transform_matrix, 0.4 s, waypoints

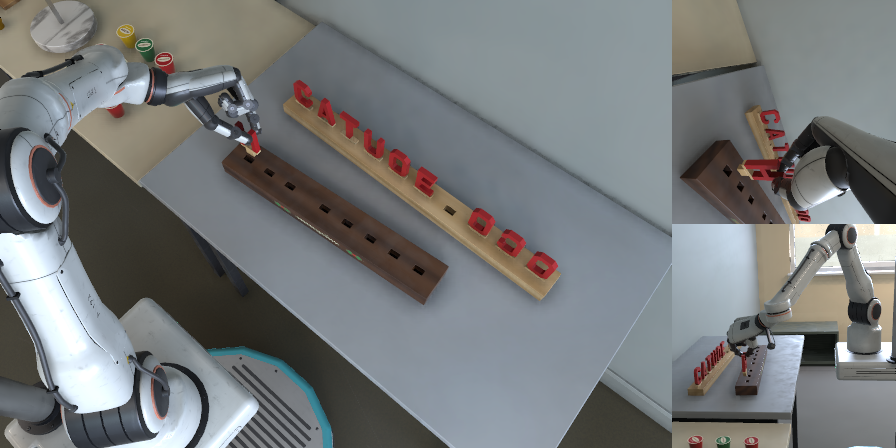R 544 253 152, 10 -64 -76, 100 6 8, 0, tips 22 53 176, 23 81 178, 9 64 89, -14 60 80, -31 59 72. Base. Camera 193 -308 1035, 31 30 -90, 66 -75 -2
matrix: 0.005 0.995 0.099 0.544 0.769 0.059 -0.637 0.253 -0.639 0.079 -0.765 0.152; gripper: 0.000; thumb: 0.022 0.053 0.176; index: 0.023 0.081 0.178; middle: 0.009 0.064 0.089; ring: -0.014 0.060 0.080; little: -0.031 0.059 0.072
base: 0.000 0.000 0.000

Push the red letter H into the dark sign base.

matrix: 0.002 0.996 0.092 0.534 0.773 0.057 -0.632 0.261 -0.635 0.073 -0.769 0.145; thumb: 0.023 0.070 0.170; index: 0.026 0.065 0.172; ring: -0.014 0.061 0.080; little: -0.030 0.059 0.072
